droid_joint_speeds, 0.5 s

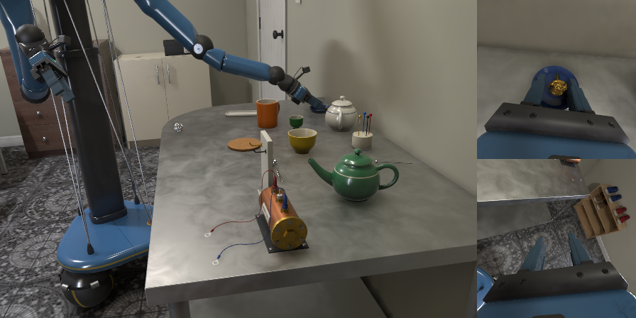R joints 2 -4 139 9 -87 122, 506 -194 226, 74 13 -66, 61 -54 58, 46. L joints 46 38 37 -21 -23 -155, 563 760 25, 45 67 -59, 83 -56 0, 44. Torso joints 674. Base. Camera 1703 -397 457, -77 51 -38, 56 83 -5

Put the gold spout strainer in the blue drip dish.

[0.00, 0.00, 0.00, 0.00, 0.00, 0.00, 0.51, -0.01, -0.28, 0.80, 0.24, -0.50, -0.28, 0.53, 0.000, 0.000, 0.000, 0.000]
